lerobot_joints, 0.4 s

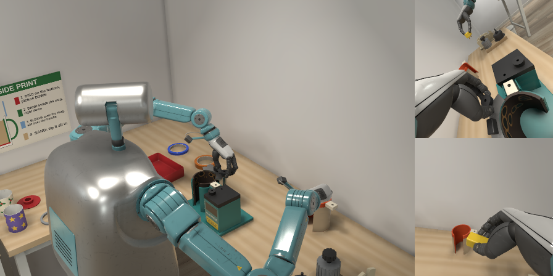R joints 25 61 -9 115 61 -52 55, 537 -301 242, 29 58 -76, 95 -25 17, 19, tips 15 29 124, 21 63 125, 4 63 125. L joints 97 40 -99 92 107 -47 -29, 518 112 160, 0 0 -100, -29 96 0, 20, tips 14 -28 124, 25 -63 126, 7 -64 125. Torso joints 324. Base. Camera -464 -1164 1172, 51 72 -47, 80 -60 -5
{"right_j1.pos": 25.5, "right_j2.pos": 61.0, "right_j3.pos": -9.2, "right_j4.pos": 115.3, "right_j5.pos": 61.0, "right_j6.pos": -52.2, "right_j7.pos": 55.2, "right_grip.pos": 20, "right_thumb_x.pos": 15.4, "right_thumb_y.pos": 28.8, "right_thumb_z.pos": 124.2, "right_index_x.pos": 20.9, "right_index_y.pos": 62.7, "right_index_z.pos": 125.4, "right_middle_x.pos": 3.9, "right_middle_y.pos": 62.6, "right_middle_z.pos": 125.4, "left_j1.pos": 96.8, "left_j2.pos": 40.0, "left_j3.pos": -99.5, "left_j4.pos": 91.9, "left_j5.pos": 107.1, "left_j6.pos": -47.2, "left_j7.pos": -29.3, "left_grip.pos": 21, "left_thumb_x.pos": 14.2, "left_thumb_y.pos": -28.3, "left_thumb_z.pos": 124.0, "left_index_x.pos": 24.6, "left_index_y.pos": -63.1, "left_index_z.pos": 125.9, "left_middle_x.pos": 6.6, "left_middle_y.pos": -64.1, "left_middle_z.pos": 125.0, "t1.pos": 323.6, "forward.pos": 0.0, "left.pos": 0.0, "turn_left.pos": 0.0}

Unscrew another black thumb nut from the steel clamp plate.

{"right_j1.pos": 25.6, "right_j2.pos": 61.0, "right_j3.pos": -9.2, "right_j4.pos": 115.4, "right_j5.pos": 61.0, "right_j6.pos": -52.3, "right_j7.pos": 55.3, "right_grip.pos": 4, "right_thumb_x.pos": 15.9, "right_thumb_y.pos": 44.8, "right_thumb_z.pos": 119.3, "right_index_x.pos": 20.1, "right_index_y.pos": 53.4, "right_index_z.pos": 122.1, "right_middle_x.pos": 4.7, "right_middle_y.pos": 56.3, "right_middle_z.pos": 123.2, "left_j1.pos": 108.9, "left_j2.pos": 39.9, "left_j3.pos": -115.3, "left_j4.pos": 106.1, "left_j5.pos": 73.6, "left_j6.pos": -38.0, "left_j7.pos": 34.5, "left_grip.pos": 5, "left_thumb_x.pos": 17.2, "left_thumb_y.pos": -44.0, "left_thumb_z.pos": 119.7, "left_index_x.pos": 22.4, "left_index_y.pos": -53.6, "left_index_z.pos": 122.9, "left_middle_x.pos": 5.5, "left_middle_y.pos": -57.7, "left_middle_z.pos": 122.2, "t1.pos": 323.2, "forward.pos": 0.0, "left.pos": -0.2, "turn_left.pos": 0.0}
